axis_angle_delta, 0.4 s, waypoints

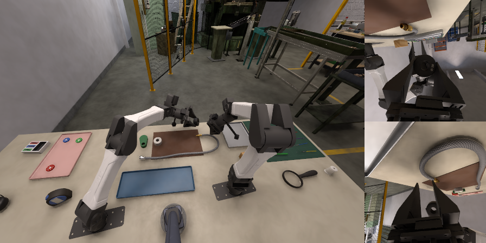R 374 -307 868, 36 48 -80, -82 57 -3, 32. L 435 -207 917, -28 -91 -31, 86 -38 34, 50. Camera -81 -17 1468, 69 -15 -71, -21 -98 0

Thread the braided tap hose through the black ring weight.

right position: 0.5 0.5 -2.4; rotation: -0.33 0.72 0.61 2.3
left position: 0.1 0.0 0.0; rotation: 0.55 -0.66 0.51 0.1; gripper: 4.0
